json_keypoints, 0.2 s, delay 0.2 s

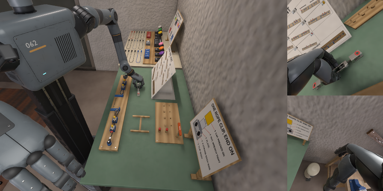R 477 -283 532, 0 0 -100, 100 0 0, 96, tips 17 -13 122, 29 106 123, 6 107 125, -18 107 121. L 196 521 17, -1 1 -100, -87 -50 0, 16, tips 17 -30 123, 25 -62 124, 6 -62 124, -13 -40 63. Base. Camera 671 -299 794, -34 65 -68, 88 47 2
{"right": {"points": [477.0, -282.8, 651.9, 418.9, -282.8, 532.0, 534.9, -282.8, 531.9], "thumb": [16.8, -12.7, 121.9], "index": [29.1, 106.0, 123.5], "middle": [5.6, 107.0, 124.6], "ring": [-18.0, 106.8, 121.1]}, "left": {"points": [196.9, 519.9, 136.7, 180.8, 511.6, 16.7, 211.7, 529.5, 16.7], "thumb": [16.9, -29.6, 122.9], "index": [24.9, -62.0, 124.1], "middle": [5.6, -61.7, 124.1], "ring": [-13.2, -40.2, 63.1]}, "base": [0.0, 0.0, 0.000]}

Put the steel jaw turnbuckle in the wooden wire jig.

{"right": {"points": [477.0, -283.0, 652.0, 418.9, -282.9, 532.0, 534.9, -282.9, 531.9]}, "left": {"points": [197.0, 520.0, 140.6, 187.5, 515.5, 20.6, 205.4, 525.9, 20.5], "thumb": [18.8, -47.1, 117.2], "index": [23.9, -53.0, 122.1], "middle": [5.6, -51.6, 120.2], "ring": [-13.2, -40.4, 58.9]}, "base": [0.0, 0.1, 0.000]}
